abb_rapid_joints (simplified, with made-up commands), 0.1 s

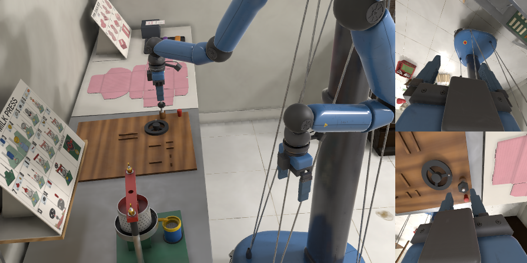R joints 59 23 62 0 -85 -41, 332 -636 129, 1 0 -100, -31 -95 -1, 42. L joints 0 -35 141 0 -106 0, 220 215 245, 0 0 -100, 0 -100 0, 94. Torso joints 830. Base. Camera 801 1038 1115, -29 -77 -57, -92 38 -5
T_ROB_R: MoveAbsJ [59.2,23.1,62.3,0.4,-85.5,-41.5], v10, fine, tool0;
T_ROB_R: g_MoveTo 42.0;
T_ROB_L: MoveAbsJ [-0.1,-34.7,141.0,0.0,-106.3,0.1], v10, fine, tool0;
T_ROB_L: g_MoveTo 94.0;
Set_torso [830.0];
Set_base [0.0,0.0,0.0];

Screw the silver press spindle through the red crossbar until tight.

T_ROB_R: MoveAbsJ [59.4,23.8,61.0,-0.1,-84.7,-42.1], v60, fine, tool0;
T_ROB_L: MoveAbsJ [0.0,-34.6,141.0,0.0,-106.3,0.0], v10, fine, tool0;
Set_base [-0.1,0.1,0.0];
